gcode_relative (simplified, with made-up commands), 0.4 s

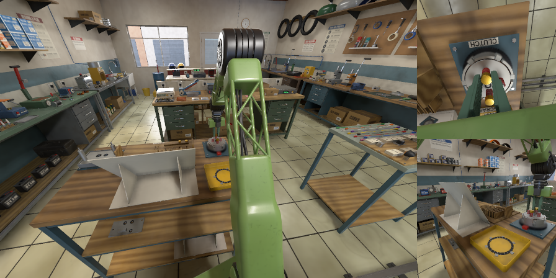R 811 -214 95, -1 0 -100, -10 -99 0, 20. Base. Head -22 32. Camera 23 162 623, 78 -31 -54, -37 -93 0

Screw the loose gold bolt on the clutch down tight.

G91 G1 X0.0 Y0.0 Z0.0 A0.0 B-0.2 C-35.7 S0.0
